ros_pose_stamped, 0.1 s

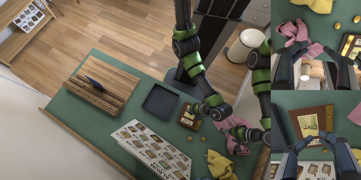R 425 68 85, 0 3 -100, 12 99 3, 14, tips 0 -16 146, 12 15 147, -12 15 147. L 481 259 119, 0 0 -100, -8 -100 0, 39, tips 0 28 145, 12 -28 146, -12 -28 146. Base. Camera 677 -95 1011, -29 -23 -93, -36 92 -12
right_pose: {position: {x: 0.4246, y: 0.0677, z: 0.0849}, orientation: {x: 0.059, y: 0.998, z: 0.014, w: 0.001}}
right_gripper: {position: 0.0139}
right_thumb: {thumb_x: 0.0000, thumb_y: -0.0160, thumb_z: 0.1459}
right_index: {index_x: 0.0115, index_y: 0.0148, index_z: 0.1467}
right_middle: {middle_x: -0.0115, middle_y: 0.0151, middle_z: 0.1468}
left_pose: {position: {x: 0.4810, y: 0.2594, z: 0.1194}, orientation: {x: 0.999, y: -0.039, z: 0.000, w: 0.002}}
left_gripper: {position: 0.0394}
left_thumb: {thumb_x: 0.0000, thumb_y: 0.0285, thumb_z: 0.1450}
left_index: {index_x: 0.0115, index_y: -0.0278, index_z: 0.1463}
left_middle: {middle_x: -0.0115, middle_y: -0.0282, middle_z: 0.1463}
base: {forward: 0.0000, left: 0.0000, turn_left: 0.000}

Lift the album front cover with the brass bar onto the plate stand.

right_pose: {position: {x: 0.4232, y: 0.0652, z: 0.0832}, orientation: {x: 0.043, y: 0.999, z: -0.001, w: 0.000}}
right_index: {index_x: 0.0115, index_y: 0.0152, index_z: 0.1471}
right_middle: {middle_x: -0.0115, middle_y: 0.0148, middle_z: 0.1467}
left_pose: {position: {x: 0.4794, y: 0.2607, z: 0.1197}, orientation: {x: 0.999, y: -0.041, z: 0.000, w: 0.001}}
left_gripper: {position: 0.0396}
left_index: {index_x: 0.0115, index_y: -0.0288, index_z: 0.1462}
left_middle: {middle_x: -0.0115, middle_y: -0.0284, middle_z: 0.1463}
base: {forward: -0.0001, left: -0.0001, turn_left: 0.000}
